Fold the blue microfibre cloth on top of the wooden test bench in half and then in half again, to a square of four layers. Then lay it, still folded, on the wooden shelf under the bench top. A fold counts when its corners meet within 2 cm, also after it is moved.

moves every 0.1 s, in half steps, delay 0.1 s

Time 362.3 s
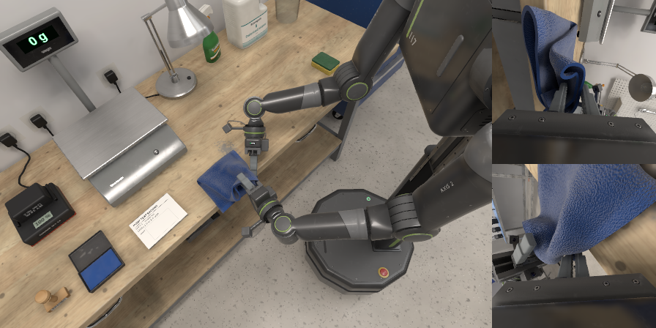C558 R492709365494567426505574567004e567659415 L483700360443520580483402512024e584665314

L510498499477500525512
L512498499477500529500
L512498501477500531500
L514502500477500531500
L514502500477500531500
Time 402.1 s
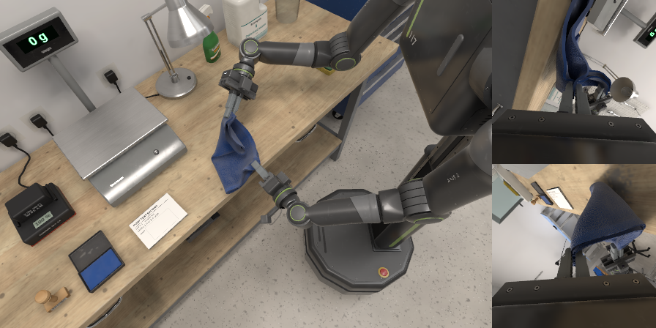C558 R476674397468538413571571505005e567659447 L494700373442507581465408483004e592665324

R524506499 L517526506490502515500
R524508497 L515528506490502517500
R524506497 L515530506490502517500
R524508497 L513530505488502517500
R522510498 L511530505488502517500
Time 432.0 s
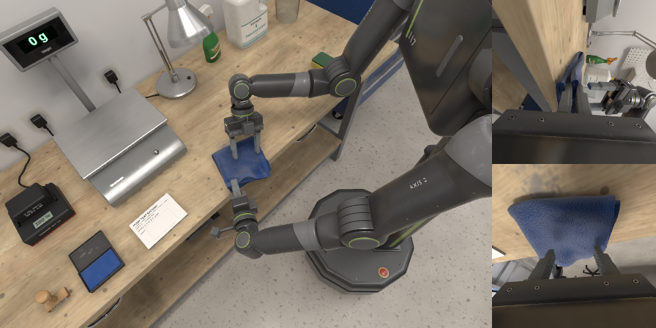C558 R487702382502589454593515534066e558656416 L477706361475521595495402520006e553655308

R500502496511526487500
R500502498510526485500
R500504498511524487500
R502510498507514491500
R502516500502504498500
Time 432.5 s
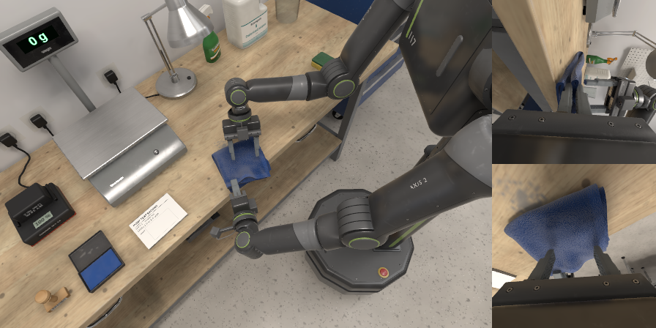C558 R486704381505593463599499511066e556654413 L477706361475521595495402520006e553655308

R502518502
R502516502
R502512502
R502508502 L504496500500500500518
hold
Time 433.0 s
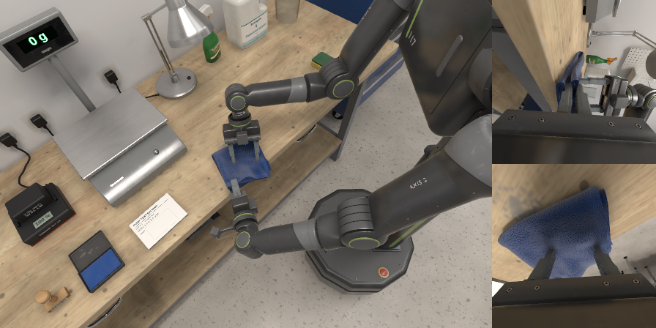C558 R486708381504593462599500511066e556654414 L477706360475521595495402520006e553655308

hold
L502498502
hold
hold
hold
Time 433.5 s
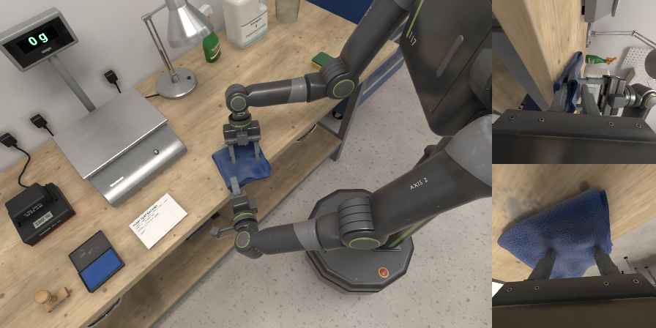C558 R486708381504593462599500511066e556654414 L477706361475520595495402520024e553655308

L502498502
L502494502
L502488502
L504484502498500500500
L507488493486500498500
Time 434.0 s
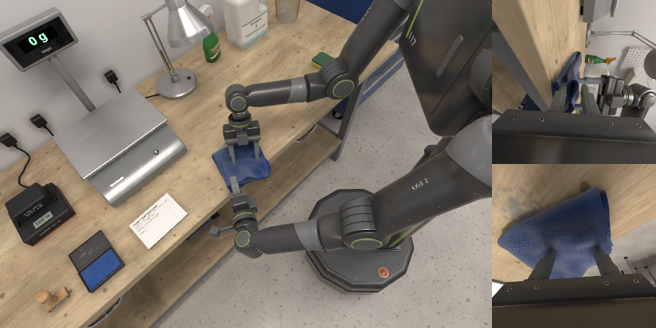C558 R486708381505593462599500511066e556654414 L477704360475522594494403522024e555656308

L510494483473500495500
L513496474473500493500
L513494472479502492500
L513492474487504489500
L517492474495504488500
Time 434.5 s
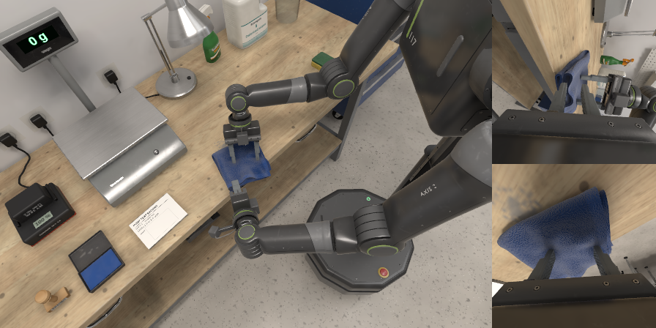C558 R486708381504593462599500511066e556654414 L480703354478541588488409540024e562659304

L519488472498504486500
L521484472500506484500
L523480469500510484500
L525476469500512482500
L527474469500512480500
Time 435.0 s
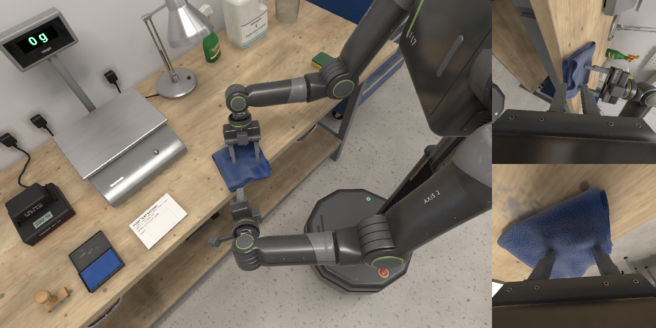C558 R486708381504593463599500511066e556654414 L486698344493545589476413542024e562658298

L527474471500512480500
L518482484498508486500
L508492497
hold
hold
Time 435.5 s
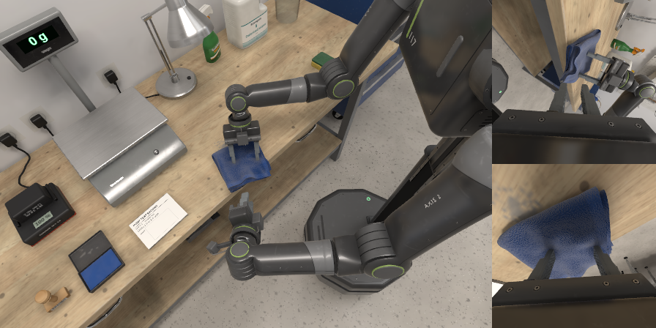C558 R486708381504593463599500511066e556654414 L489695341501546589471415544024e561657294

hold
hold
hold
L502500504
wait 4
R502502500
R502504514500494500500
R498504538500482500500
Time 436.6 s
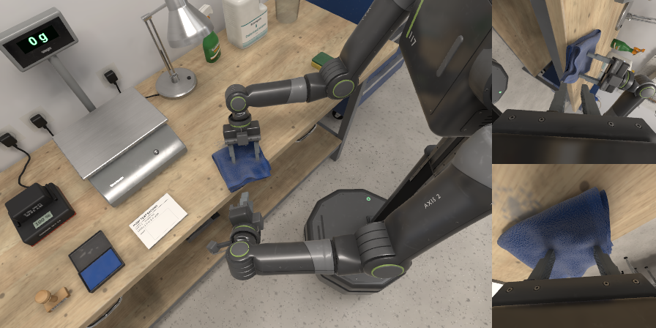C558 R486709381505593463599500512066e555654414 L489695341501546589471415544024e561657294

R498508557500474500500
R498514559500470500500
R504516554502470502500
R510518553506470503500
R514518553511468505500 L500498502
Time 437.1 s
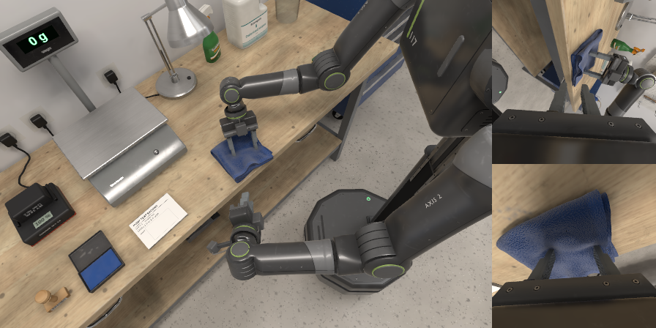C558 R485710394513593466592501539066e551653423 L489695341501546589471415544024e560656294

R518520552515468506500
R522518552515468506500
R526516554517466508500
R528514551517466510500
R529512545515466510500
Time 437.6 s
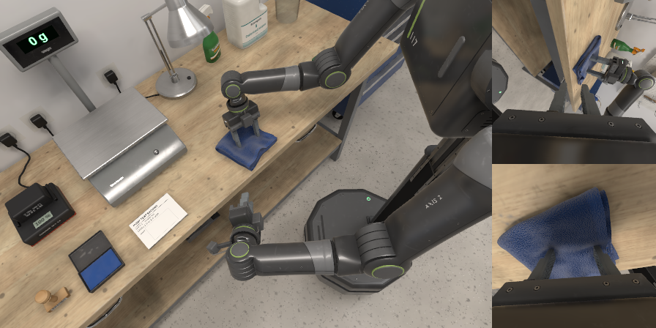C558 R489710406514597482576501565066e555655424 L489695341501546589471415544024e560657295

R529510543513466509500
R527508541511468509500
R524506540507468509500
R526506537507466509500
R526508535507466509500
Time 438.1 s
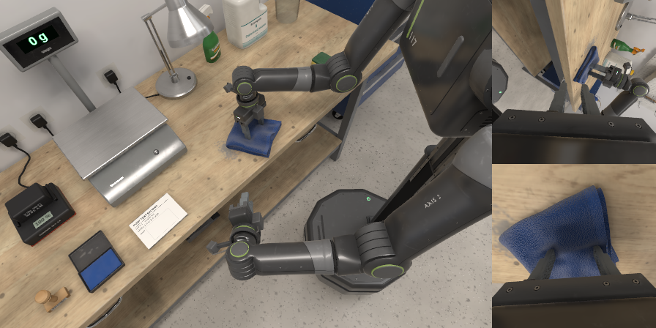C558 R494710414508599493555501583066e564659424 L489695341501546589471415544024e560657294

R526506533505468510500
R528506533503468512500
R528506531503466512500
R528506531503466512500
R530508531503466512500
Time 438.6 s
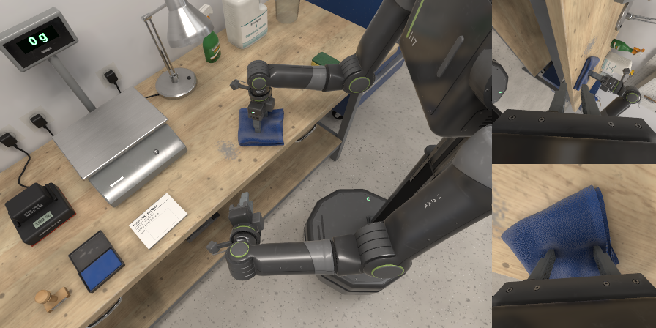C558 R500710421499600498527502596066e575663426 L489695341501546589471415544024e560657294

R530506531503466512500
R531506531503466510500
R531508531501466510500
R533508531501466508500
R536510532503468506500
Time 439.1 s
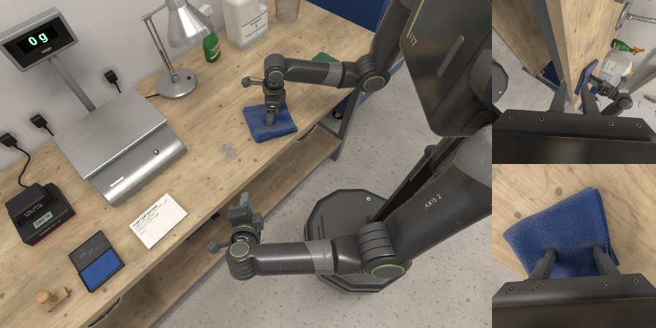C558 R507710429488599498495501600066e588665431 L489695341501546589471415544024e560656294

R538510534502468504500
R540510534502466504500
R542512536502466502500
R546512537502466500500
R550514537502466498500
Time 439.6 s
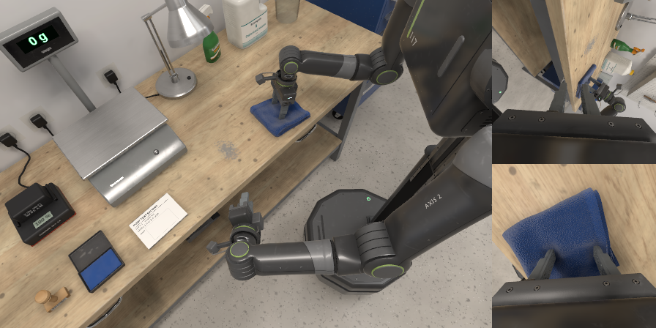C558 R516710436484599496465499594066e599665440 L489695341501546589471415544024e560656294

R552514537500464498500
R554514538500464496500
R559514540502466496500
R561516540501466494500
R548516531501472494500
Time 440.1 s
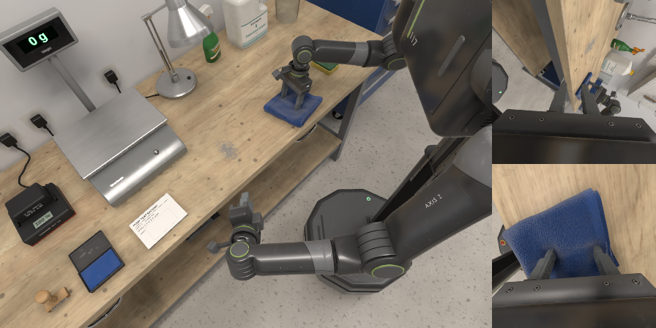C558 R530710446488599490434499575066e610661453 L489695341501546589471415544024e560656294

R528514519
hold
hold
hold
hold
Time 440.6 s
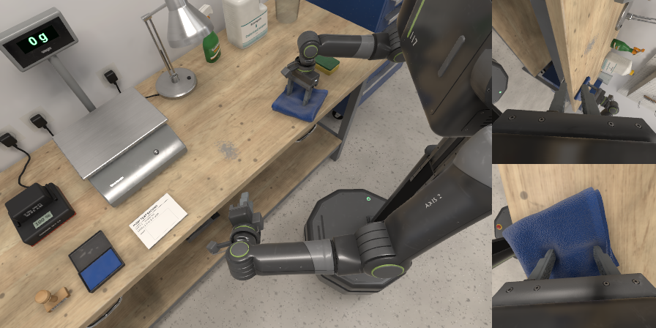C558 R532710447489599490430500571066e612660455 L489695341501546589471415544024e560656294

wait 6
R506504503500500498500
R511506505502500498500
R519508512
R532506517
R543506522
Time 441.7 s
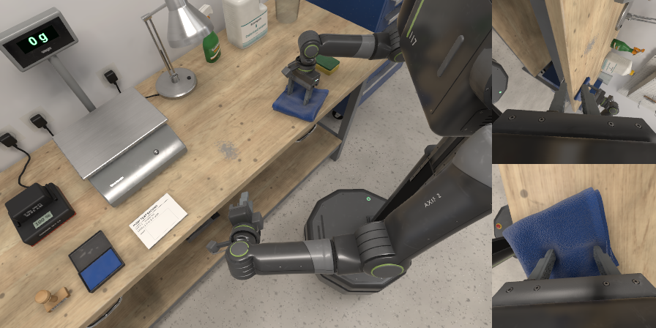C558 R535710449489599490430499571066e615659456 L488695341501546589471415544024e560656294

R551506525
R553506526
R555504522
R555504522
R553504520
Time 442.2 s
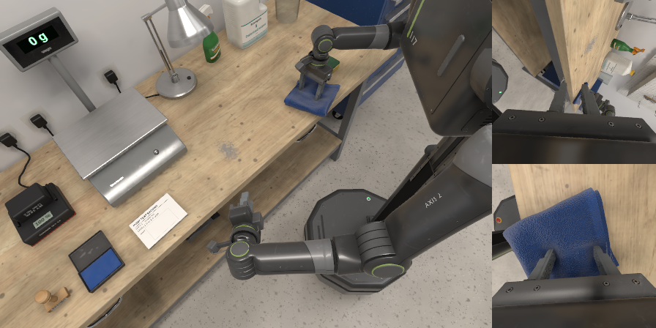C558 R548709455489599490430499571066e627653463 L489695341501546589471415544024e560656294

R548506517
R544504515
R535504510
R529504507
R517502504
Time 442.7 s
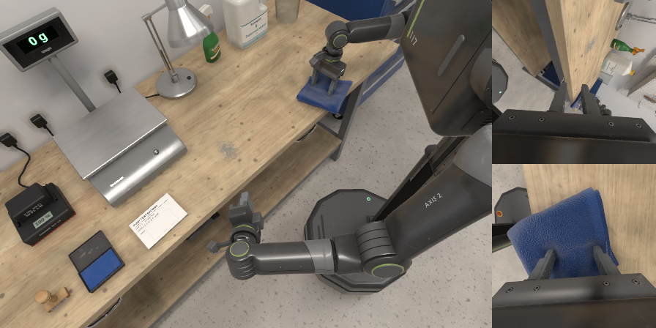C558 R558709458489599490430499571066e636647467 L489695342501546589471415544024e560656294

R508498503
R504488500
R504474500
R510454503
R523436508
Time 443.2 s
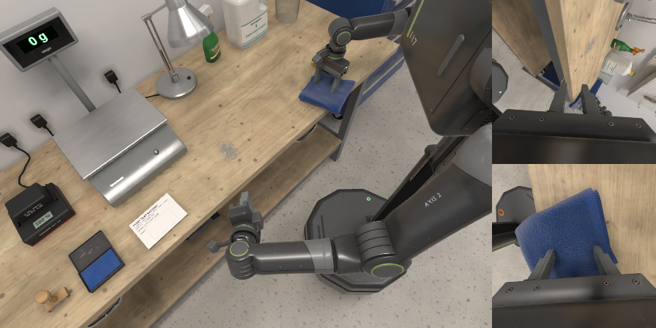C558 R559705458490599490430500571066e637644472 L488695342501546589471415544024e560656294

R538428514
R544430517
R529456511
hold
hold
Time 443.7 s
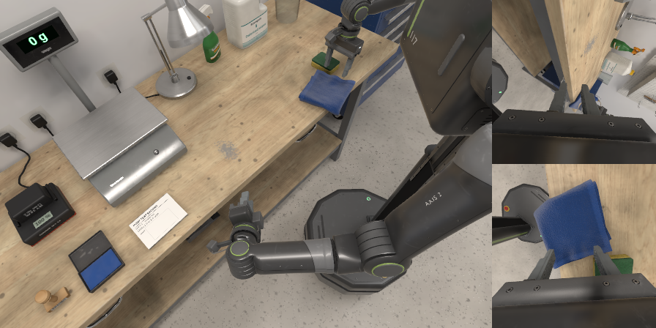C558 R567690462490599490430500571066e641627488 L489695342501546589471415544024e560656294

hold
hold
hold
R506500499
hold
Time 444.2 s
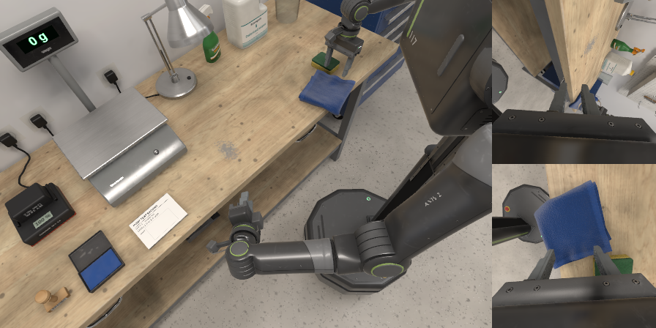C558 R566690461490599490430500571066e642627487 L489695342501546589471415544024e560656294

hold
R502498498
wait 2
R509502493496514504504
R517506486495530509500
R520508484493536509500
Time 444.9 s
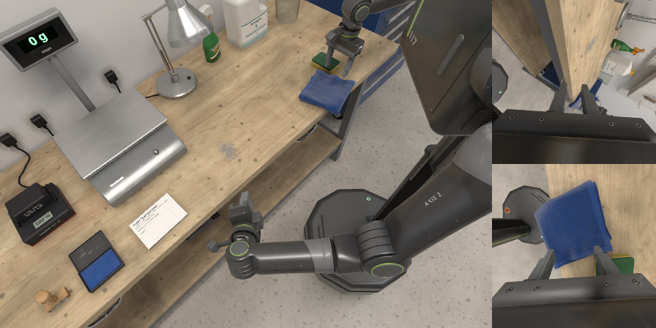C558 R567691461487599490436500576066e646626485 L488695342501546589471415544024e560656294

R518506484493534509500
R517504486491534509500
R516502484491534509500
R514502484491534509500
R514502484489534507500
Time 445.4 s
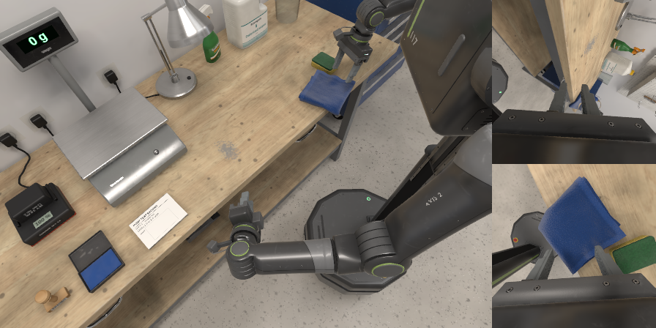C558 R572692457475596488464502593070e656623477 L489695342501546589471415544024e560656294

R514502484489534507500
R514502484487534507500
R512502485487534505500
R510502483487534505500
R510502483487534505500
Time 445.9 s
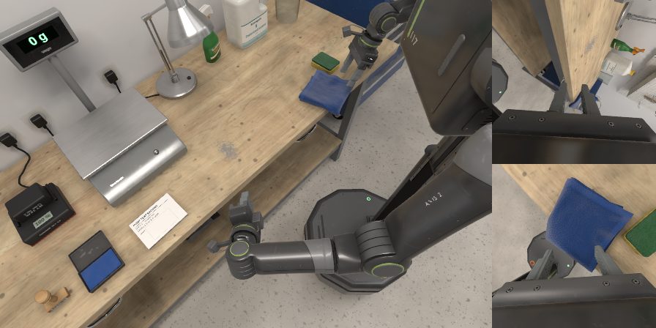C558 R575693452464592487499514599070e664621468 L489695342501546589471415544024e560656295

R510502483485532506500
R508502483485532506500
R506504483484532504500
R506504483484532504500
R504504483484532504500
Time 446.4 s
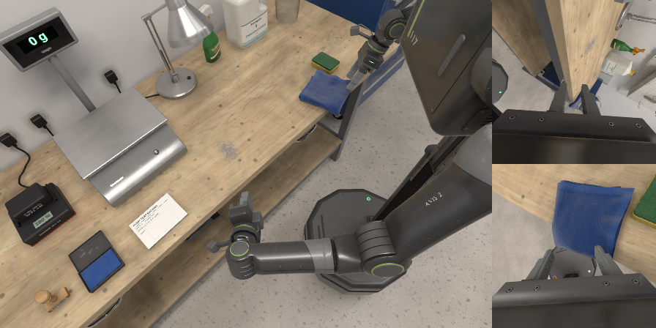C558 R577694448456589486529529591070e670621457 L489695342501546589471415544024e560656295

R504504483484532504500
R502504486482532504500
R502506486483532506500
R502506486485532506500
R501506488484532504500
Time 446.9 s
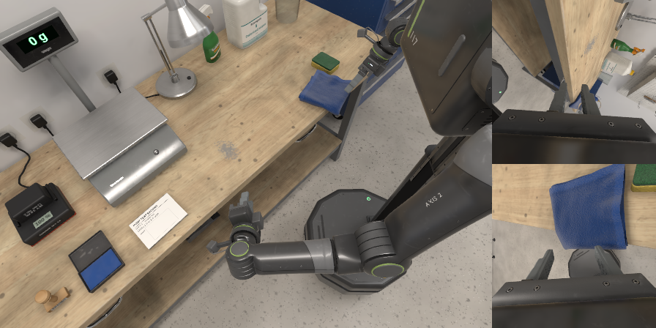C558 R577696443448584487553544573070e673622445 L489695342501546589471415544024e560656295

R501506488484532504500
R499506490483534506500
R499506492483534506500
R499508492485532506500
R499510494487532505500
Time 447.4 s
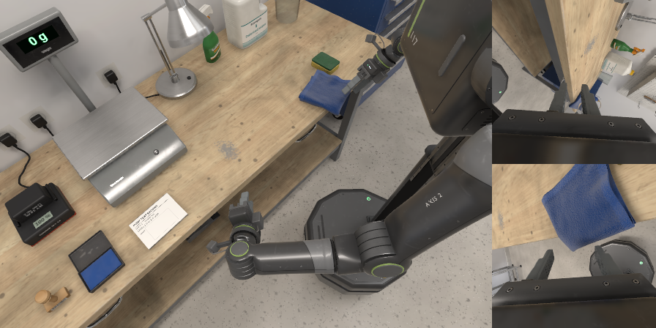C558 R576698441441580492570556545070e674623433 L489695342501546589471415544024e560656295

R500510496487532505500
R500510498485532508500
R500512500485534508500
R502514502487534507500
R502514504489532509500
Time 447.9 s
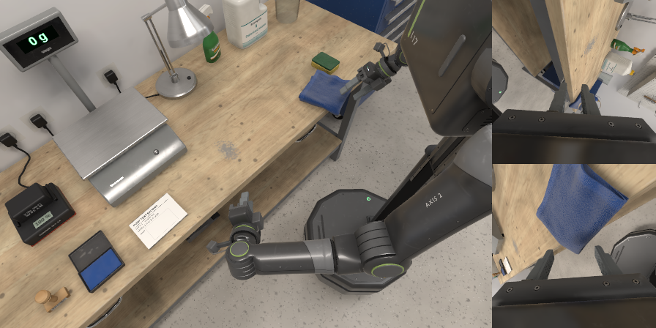C558 R576701440435576500575564516070e673624422 L489695341501546589471415544024e560656295

R503516508491532511500
R503516512493534513500
R506518515496534515500
R508518519500532518500
R511518523502530518500
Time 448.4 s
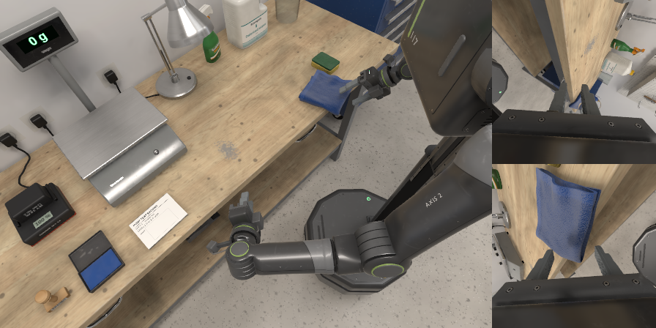C558 R576706444428566520565575487070e670625413 L489695341501546589471415544024e560656295

R513514523504522516500
R509508513503512514500
R506504503503506514500e495504492 Le500500500
R506502501503506514500
R508506501504504518500
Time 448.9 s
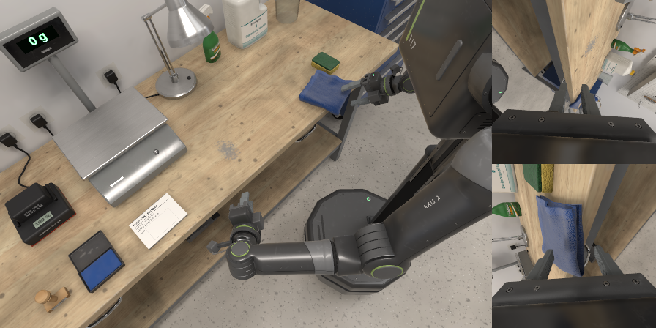C558 R578708447423556531553583482070e669626411 L488695341501546589471415544024e560656294

R508508503506504521500
R510500499507502523500
R509498493505498524500
R507498493504496518500
R504498498
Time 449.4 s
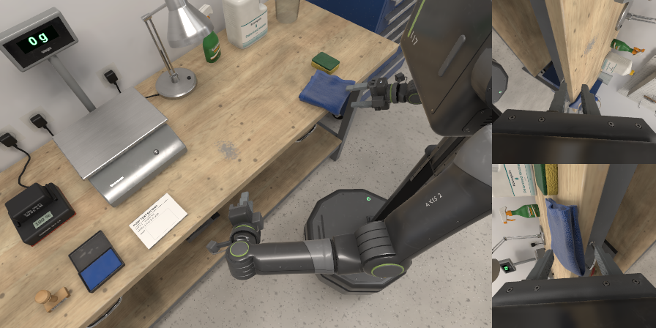C558 R580709446414539534536592486070e667629412 L489695341501546589471415544024e560656295

hold
hold
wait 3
R500500502
hold
hold
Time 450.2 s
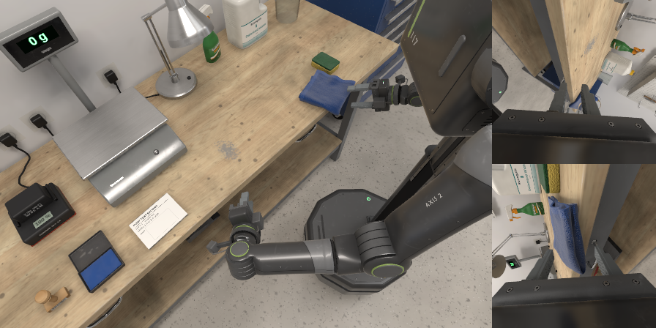C558 R580708446414537534535593487070e667629412 L489695341501546589471415544024e560656295

hold
R491504507
R479508512498500500500
R473508513
R471504513500500500492
R475500511
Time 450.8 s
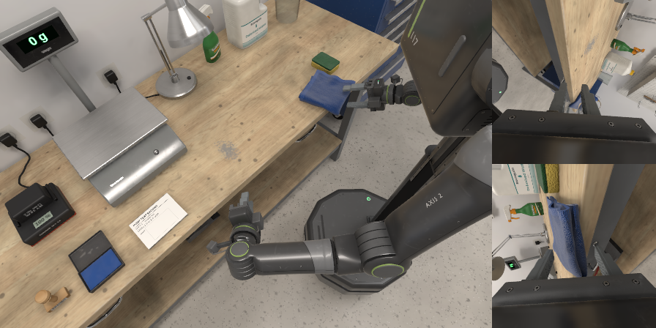C558 R575710449414538534535593486070e665633415 L489695341501546589471415544024e560656295

R481498508500500500484
R490490505
R500484502500500500472
R506484501
R506486499500500500488
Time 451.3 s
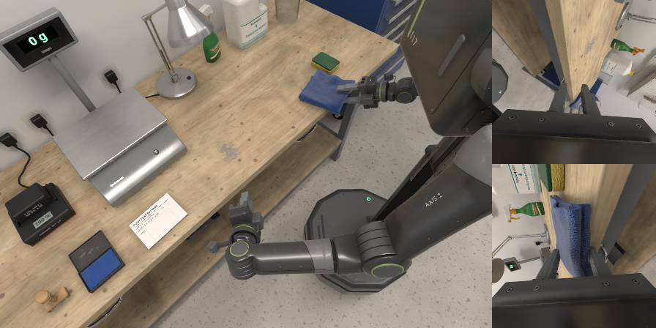C558 R571708450414538534535593486042e665633416 L489695341501546589471415544024e560656295

R506496499
R506506499500500502489
R506512499
R506512499500500500490
R506512499
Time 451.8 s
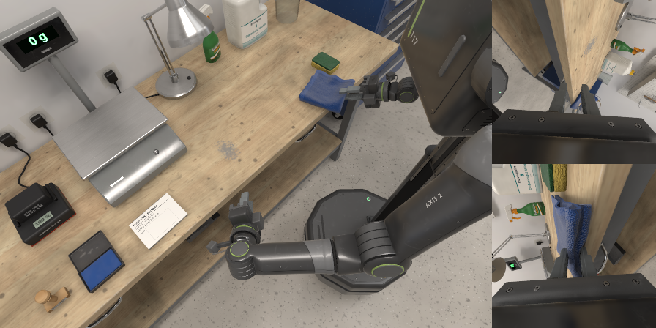C558 R573709450414537534535593486012e665633415 L489695341501546589471415544024e560656295

R506512499500500500494
R506510499500500500494
R506508499500500500495
R504506500500500500495
R504504500
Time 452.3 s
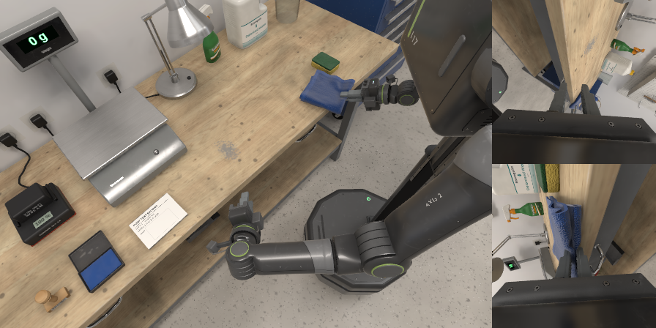C558 R573711449413537534535593487009e664634416 L489695341501546589471415544024e560656295

hold
hold
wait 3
R498486502492498485500
R494470503487496471500
R496470500491494475500
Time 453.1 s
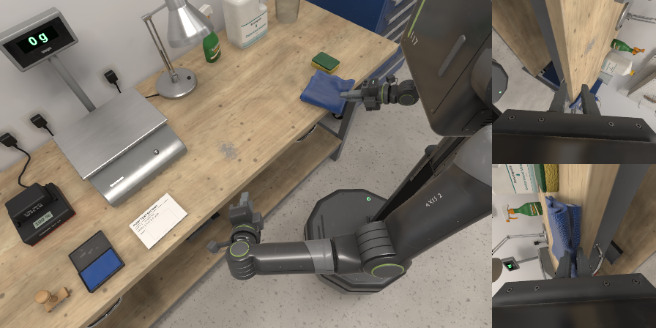C558 R573708449417547530544588483009e667631415 L489695341501546589471415544024e560656295

R498480500497494486500
R499488508499496490500
R499488508497496490500
R496486498495492492500
R495486494495490492500
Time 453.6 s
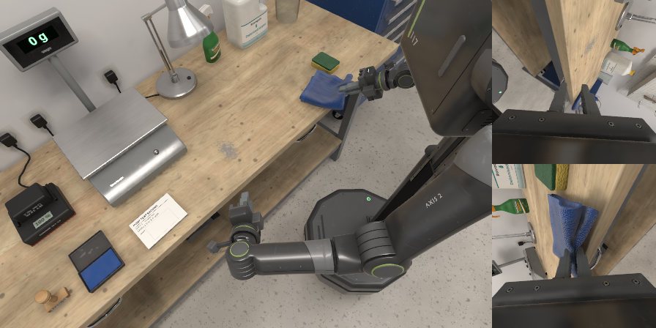C558 R571704450422557524554582483009e670628419 L489695342501546589471415544024e560656295

R498486498497490492500
R492480505499484488500
R485474508496474482500
R481472506496468482500
R478474504498466484500
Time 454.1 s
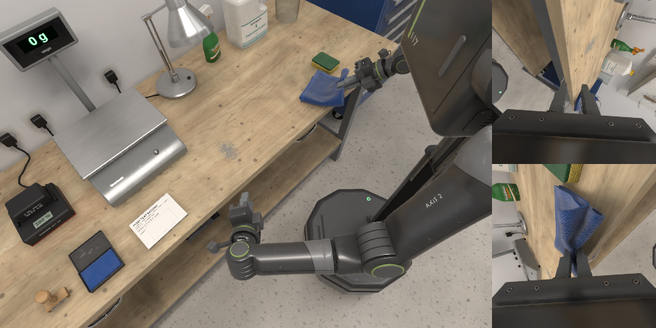C558 R568698451426567507566574492009e671626435 L489695341501546589471415544024e560656295

R478476500500464486500
R480476498501464488500
R482478498501464488500
R482480498503464488500
R482480498505462487500
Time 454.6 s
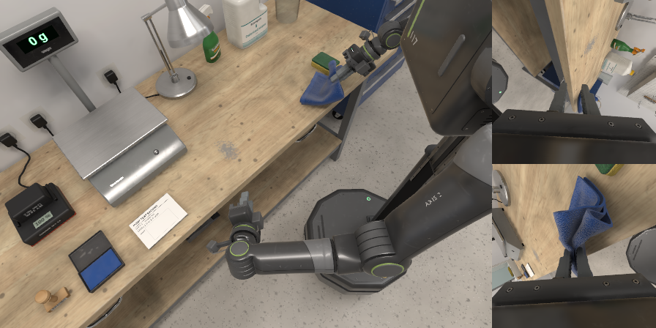C558 R562692451436576484574566516008e665625462 L489695342501546589471415544024e560656295

R484478498505464489500
R486480498505464489500
R486480498507464487500
R484478500509464487500
R484476502509464489500
